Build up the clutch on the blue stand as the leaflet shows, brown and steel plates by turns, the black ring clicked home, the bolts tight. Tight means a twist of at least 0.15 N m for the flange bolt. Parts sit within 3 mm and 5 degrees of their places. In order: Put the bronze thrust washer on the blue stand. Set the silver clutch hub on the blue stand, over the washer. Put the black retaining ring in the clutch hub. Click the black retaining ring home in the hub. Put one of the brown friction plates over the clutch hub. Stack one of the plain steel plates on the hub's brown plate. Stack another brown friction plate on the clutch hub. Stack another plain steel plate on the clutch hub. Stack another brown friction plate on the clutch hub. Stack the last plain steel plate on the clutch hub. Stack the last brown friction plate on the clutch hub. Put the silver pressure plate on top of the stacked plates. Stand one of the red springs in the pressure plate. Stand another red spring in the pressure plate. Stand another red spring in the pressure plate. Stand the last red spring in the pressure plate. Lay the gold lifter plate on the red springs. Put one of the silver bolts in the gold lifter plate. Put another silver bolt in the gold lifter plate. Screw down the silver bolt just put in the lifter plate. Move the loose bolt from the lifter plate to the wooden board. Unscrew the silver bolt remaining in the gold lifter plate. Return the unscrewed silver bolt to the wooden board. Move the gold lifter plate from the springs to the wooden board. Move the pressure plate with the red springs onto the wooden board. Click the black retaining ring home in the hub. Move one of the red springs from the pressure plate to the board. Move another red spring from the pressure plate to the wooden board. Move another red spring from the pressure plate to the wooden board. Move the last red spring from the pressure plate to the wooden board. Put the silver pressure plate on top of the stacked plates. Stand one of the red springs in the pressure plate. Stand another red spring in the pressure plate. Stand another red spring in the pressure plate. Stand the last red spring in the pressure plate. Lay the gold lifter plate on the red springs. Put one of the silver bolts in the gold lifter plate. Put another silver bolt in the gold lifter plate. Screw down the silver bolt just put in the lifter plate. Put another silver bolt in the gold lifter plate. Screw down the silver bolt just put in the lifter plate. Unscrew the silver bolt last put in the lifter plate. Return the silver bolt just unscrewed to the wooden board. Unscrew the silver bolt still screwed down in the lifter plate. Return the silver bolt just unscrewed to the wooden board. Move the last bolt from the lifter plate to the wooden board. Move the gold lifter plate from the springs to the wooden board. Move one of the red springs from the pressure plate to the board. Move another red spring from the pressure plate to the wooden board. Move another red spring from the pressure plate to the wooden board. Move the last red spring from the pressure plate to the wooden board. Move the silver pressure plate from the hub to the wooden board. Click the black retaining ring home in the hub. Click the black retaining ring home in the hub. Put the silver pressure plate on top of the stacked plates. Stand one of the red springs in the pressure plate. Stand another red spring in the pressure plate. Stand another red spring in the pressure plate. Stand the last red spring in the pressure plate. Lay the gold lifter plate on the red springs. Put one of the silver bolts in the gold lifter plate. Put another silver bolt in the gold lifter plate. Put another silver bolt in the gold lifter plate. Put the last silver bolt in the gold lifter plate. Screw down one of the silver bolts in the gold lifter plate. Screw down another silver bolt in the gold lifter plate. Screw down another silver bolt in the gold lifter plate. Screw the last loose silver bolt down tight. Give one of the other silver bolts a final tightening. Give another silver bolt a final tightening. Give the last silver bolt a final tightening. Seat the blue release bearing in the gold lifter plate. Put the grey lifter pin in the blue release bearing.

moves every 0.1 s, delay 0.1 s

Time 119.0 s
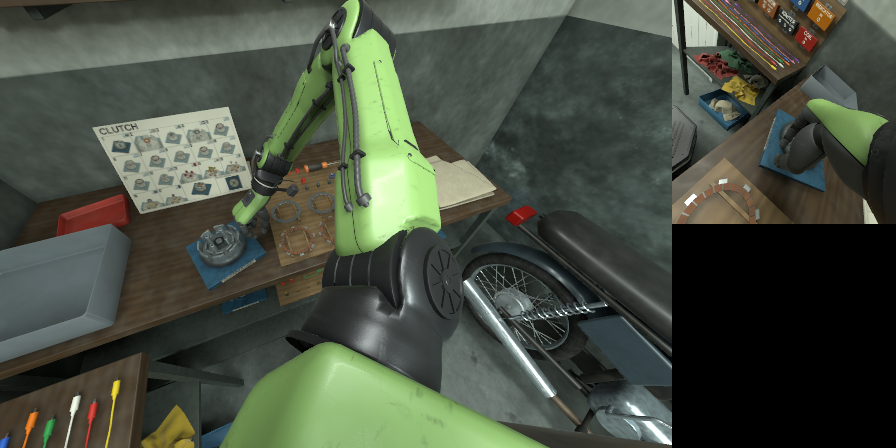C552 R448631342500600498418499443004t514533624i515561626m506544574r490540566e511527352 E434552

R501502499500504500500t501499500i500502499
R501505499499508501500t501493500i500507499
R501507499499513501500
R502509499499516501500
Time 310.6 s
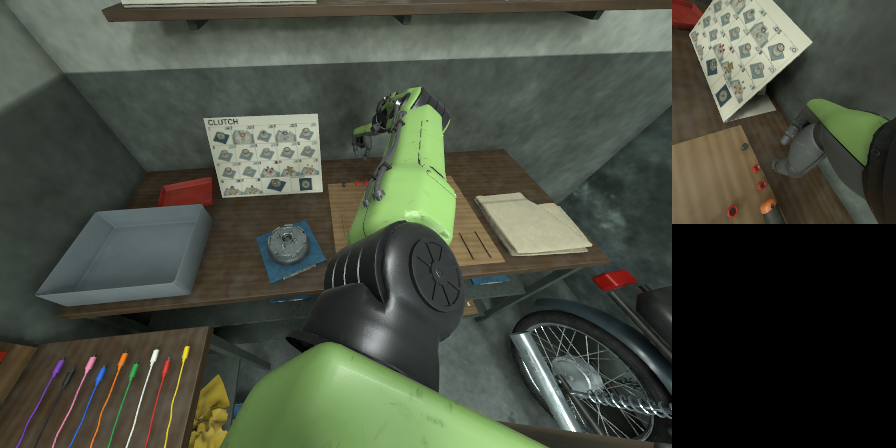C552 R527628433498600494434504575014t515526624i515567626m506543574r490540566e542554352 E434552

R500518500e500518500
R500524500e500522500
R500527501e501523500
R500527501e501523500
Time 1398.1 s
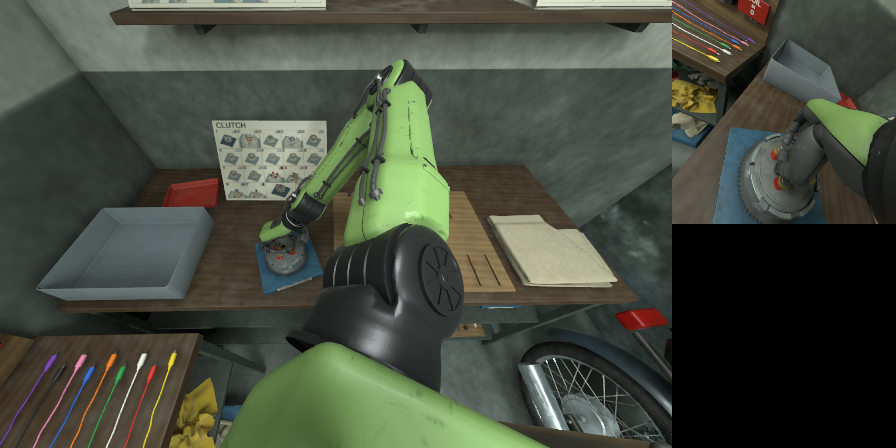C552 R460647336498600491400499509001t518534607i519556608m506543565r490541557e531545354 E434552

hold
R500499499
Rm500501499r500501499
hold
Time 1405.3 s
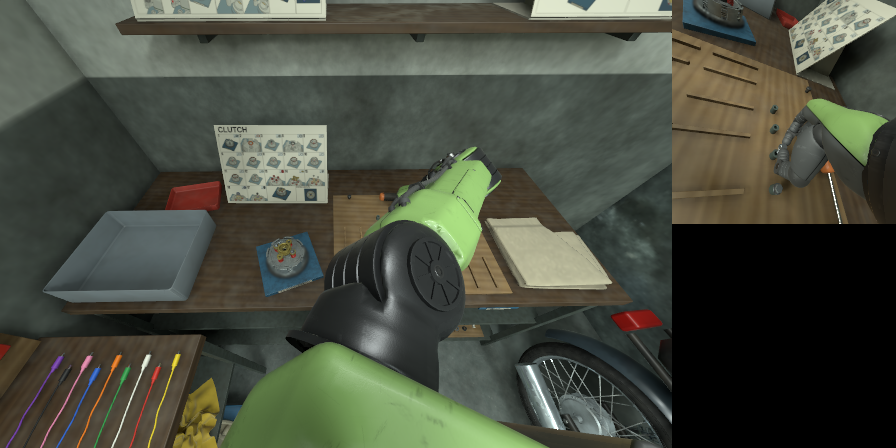C552 R568664390503599490408507539001t518534606i518556608m506545562r490543556e568573335 E434552

R500504500e500505501
R500504500e500504500
R500504500e500505500
R500504500e500505500
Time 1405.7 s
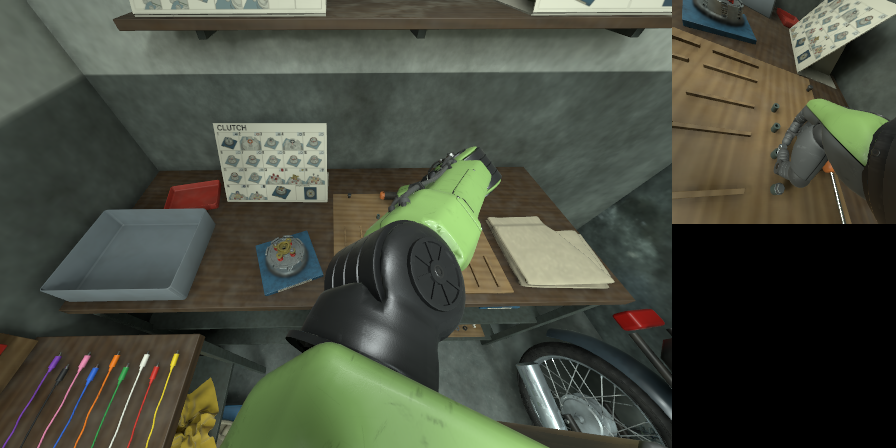C552 R568663390503599489408507539001t518534606i518556608m506545562r490543556e568573335 E434552

R500504500e500505500
R500504500e500504500
R500504500e500504500
R500503500
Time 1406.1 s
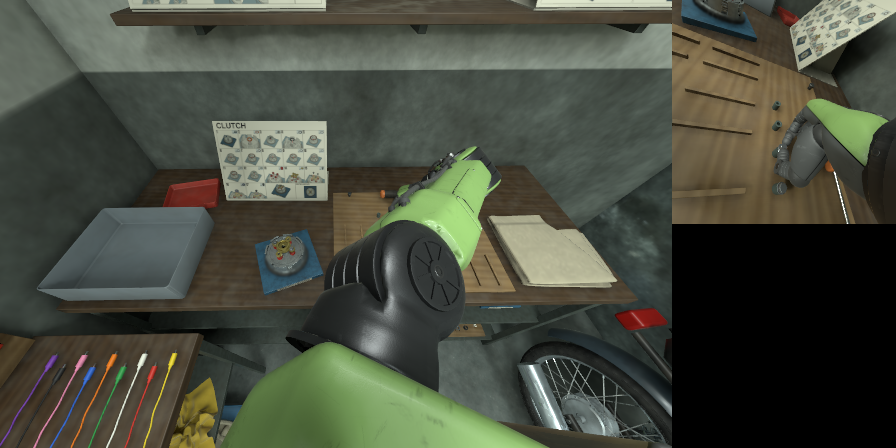C552 R568663390503599489408507539001t518534606i518556608m506545562r490543556e568573335 E434552

R500502500
R500502500
hold
hold
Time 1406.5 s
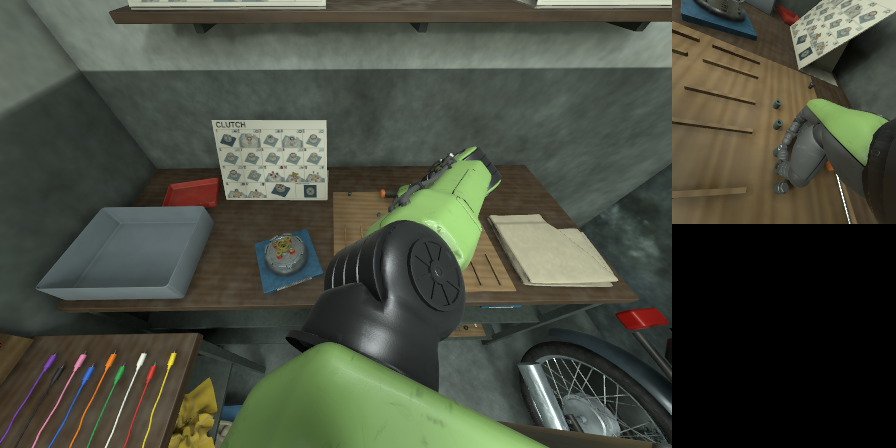C552 R568663390503599490408507539001t518534606i518556608m506545562r490543556e568573335 E434552

hold
hold
R499501499t500504498i501496498
Rt500501499i500499499
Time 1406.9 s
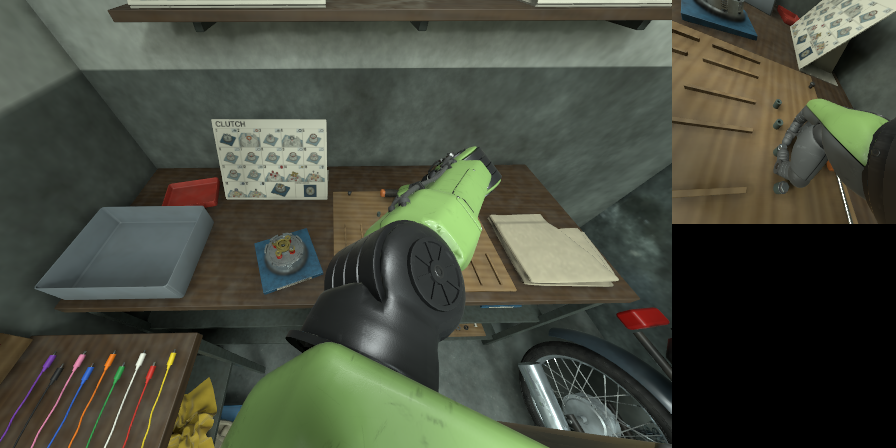C552 R568663390503599490408507539001t518534606i519556608m506545562r490543556e568573335 E434552

Rt500499500i500501500
R500500500t500498500i500502500
Rt500496500i499504500
Rt500495500i499505500
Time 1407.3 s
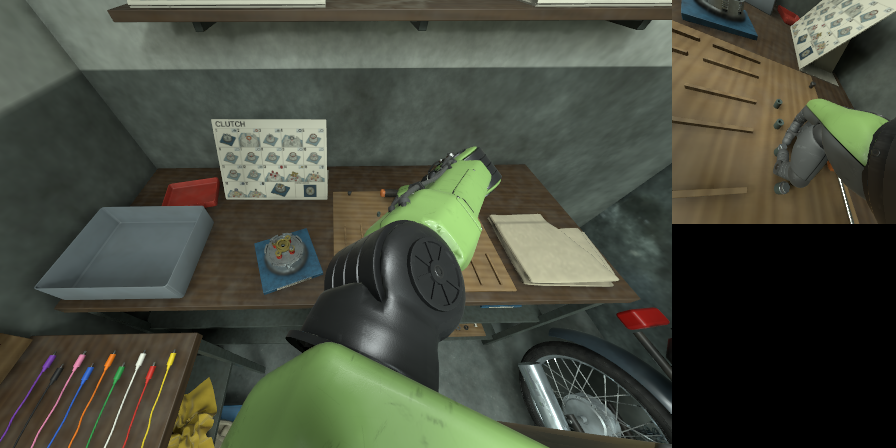C552 R568663390503599489408507539003t518533606i518557608m506545562r490543556e568573335 E434552

Ri499507500m500499505r500498504
Rm500498507r500499505
Rm500499508r500500507
Rm500500506r500499506
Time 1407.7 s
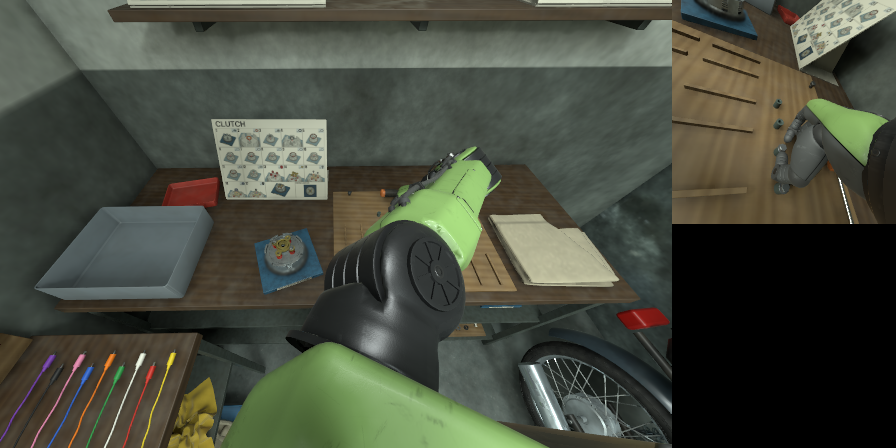C552 R568663390503599490408507539011t518528606i518564608m506544567r490541559e568573335 E434552

Rm500500505r500499505
Rt499501500
Rr500499502
hold
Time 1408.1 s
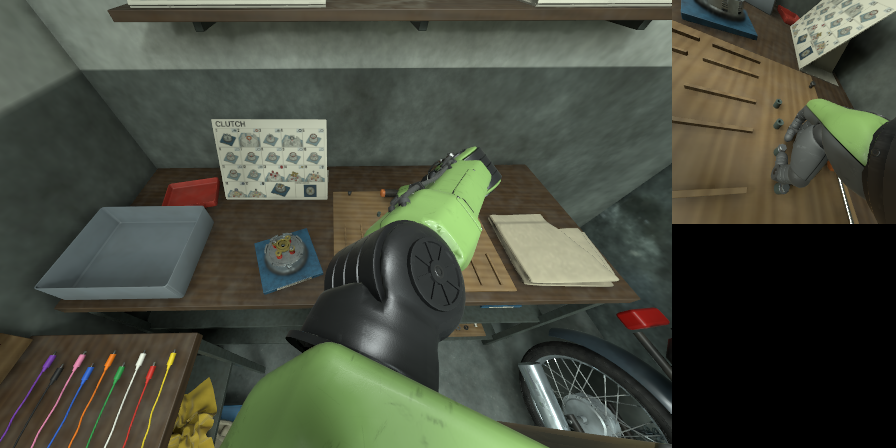C552 R568663390503599490408507539011t518528606i517565608m506543574r490541565e568573335 E434552

hold
R500498500
R500493500e500493500
R499489499e500488500
R499490499e500489500
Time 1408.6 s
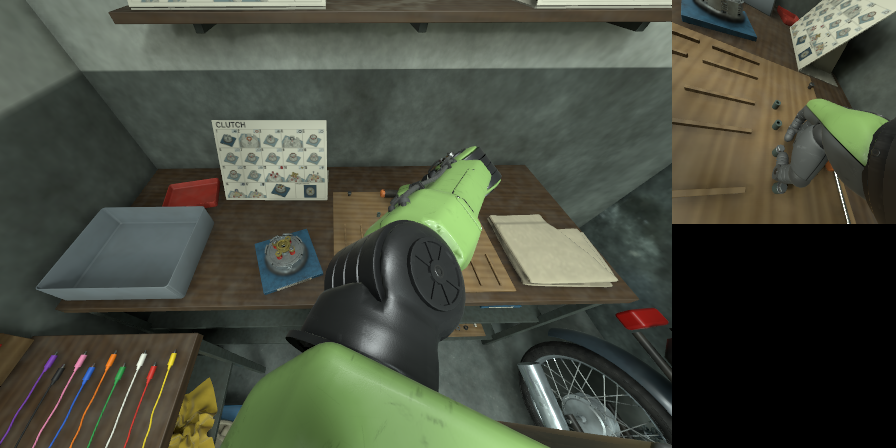C552 R568663390503599489408507539010t517529606i517565608m506543574r490540566e567574335 E434552

hold
hold
hold
hold
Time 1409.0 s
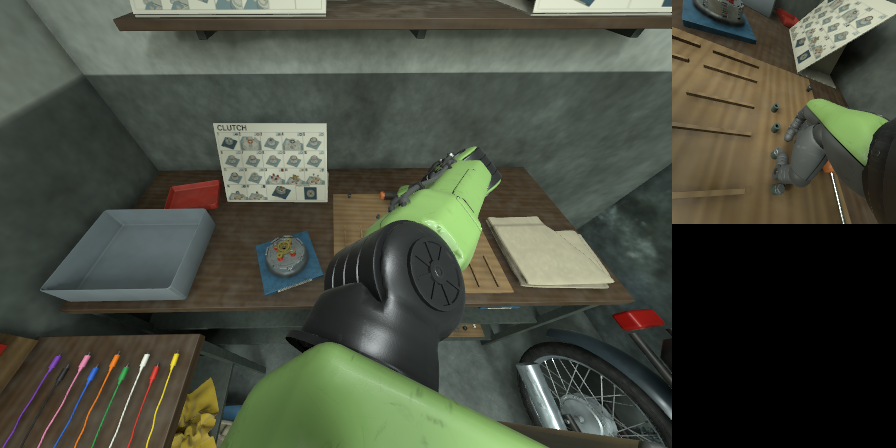C552 R568663390503599489408507539010t517529606i517565608m506543574r490540566e568573335 E434552

hold
R491495500499496501500
R482491501498492501500i500499500
R472489501498487502500t500501500
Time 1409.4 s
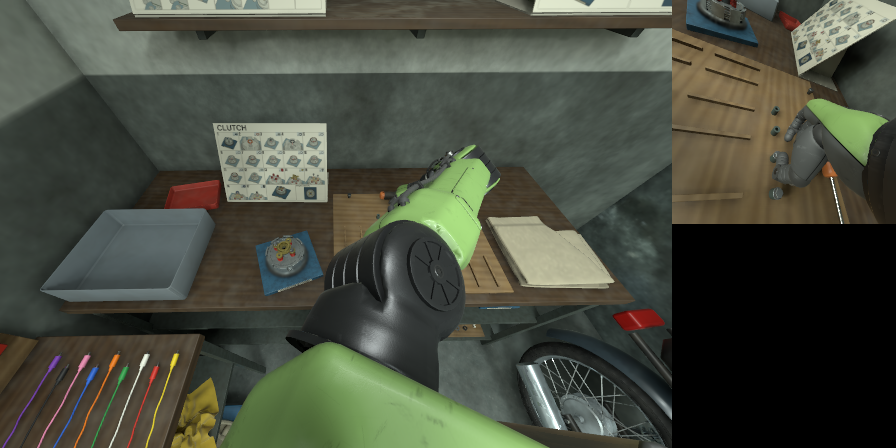C552 R566662390503599489407507535010t517529606i517565608m506543574r490540566e567573336 E434552

R464489499498484502500
R458491496498483503500
R456493494498483503500
R455495491498483503500
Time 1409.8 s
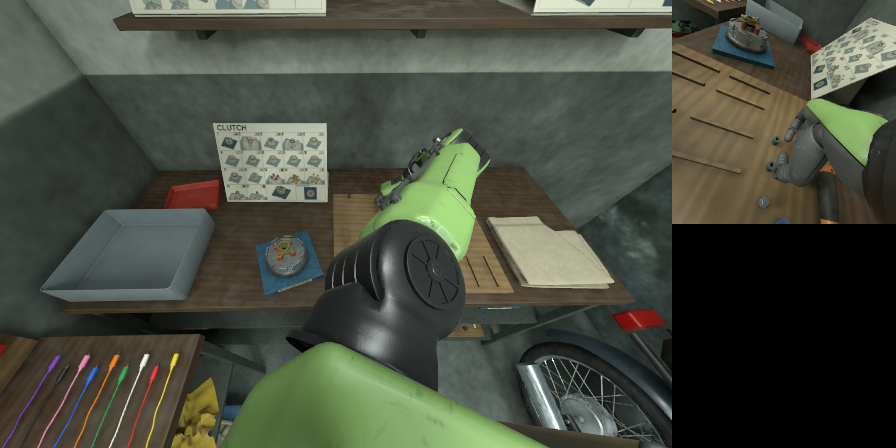C552 R550658390502599486401504512009t517530607i517564608m506543574r490540566e562568341 E434552

R453497488499482503500
R452497486499482504500
R452496485499482504500
R452495482499482504500
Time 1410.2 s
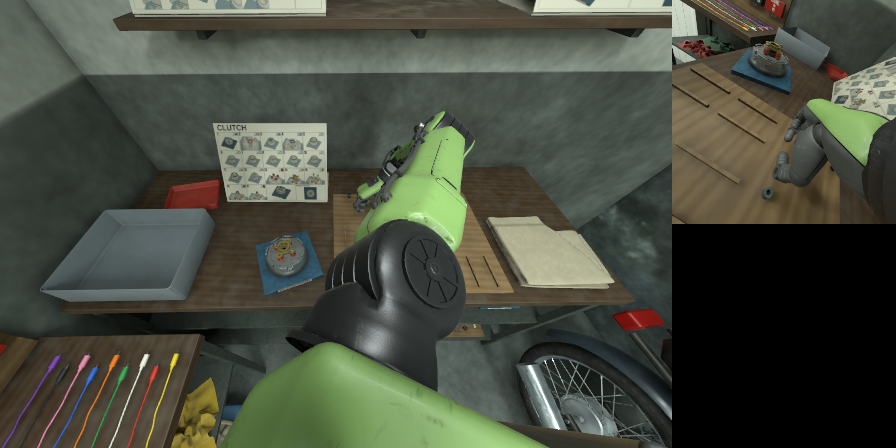C552 R530657384502599485401499485009t517530607i517564608m506543574r490540566e554562346 E434552

R452494480499483503500
R453493479499483503500
R454492477499483504500
R455490476499483504500
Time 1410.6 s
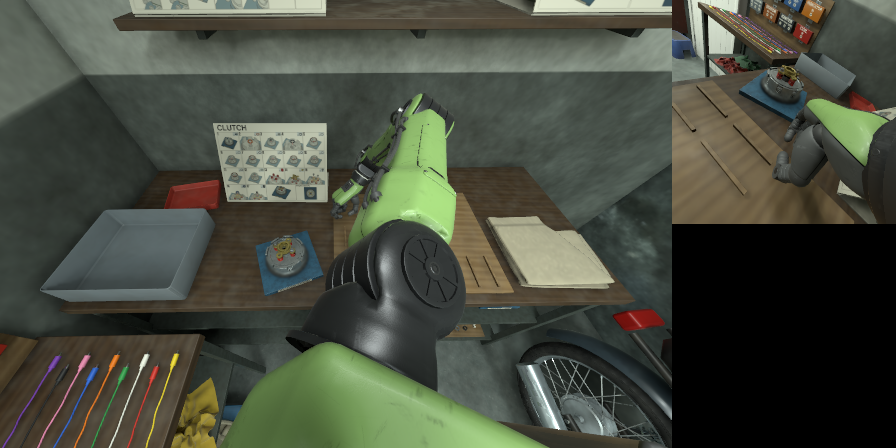C552 R509655376501599483409494459009t517530607i517564608m506543574r490540566e544556351 E434552

R455489474499484503500
R457487472499484503500
R458486471500484504500
R460485469500484504500
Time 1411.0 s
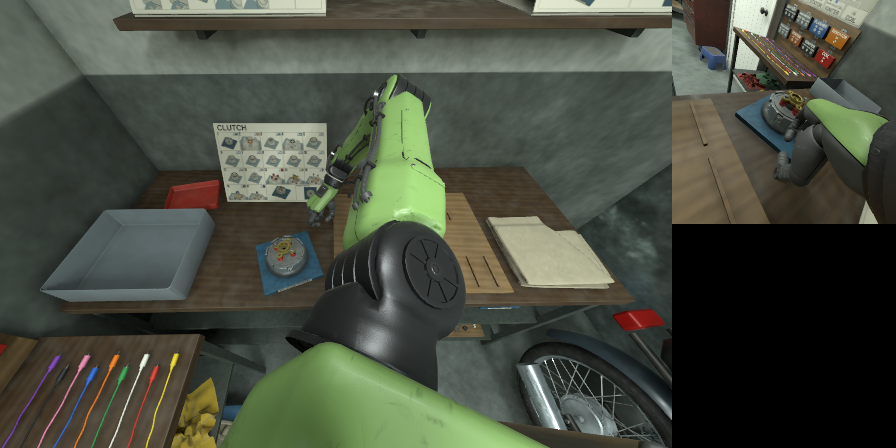C552 R490650364501598483422490438009t517530607i517564608m506543574r490540566e532550354 E434552

R463484467500483503500
R466484465500483503500
R470486464501483503500
R478492467503484503500
